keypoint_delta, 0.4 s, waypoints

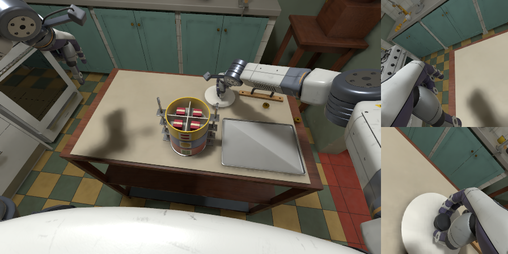R 143 561 578, 0 100 0, -5 0 100, 31, tips 15 23 125, 23 70 125, 6 69 125, -10 40 67, -22 39 59. L -329 315 424, 0 100 0, 28 0 -96, 59, tips 15 4 124, 15 -97 126, 6 -44 74, -10 -40 66, -22 -39 60. Base. Head 7 56. Camera 601, 0 83 56, 100 0 0

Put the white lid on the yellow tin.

R500501501499499516502499481t501511498i500496499m500495499r500500497l501500498 L501500500501500496498500505t500500500m500500500r500500500l501500499 B500500500 E501500
